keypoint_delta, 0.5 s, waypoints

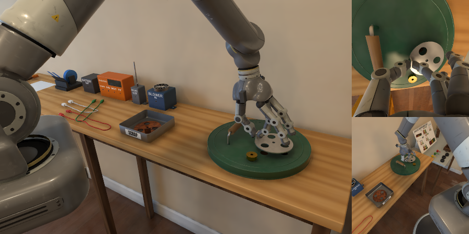R 219 422 716, 15 98 -10, 79 -18 -59, 0, tips 0 -10 175, 30 94 176, 0 10 177, -30 95 176. Camera 1379, -3 44 90, 100 8 0

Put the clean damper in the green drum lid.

R503510498496500503496501503t500527484i500500500m500459473r500500500
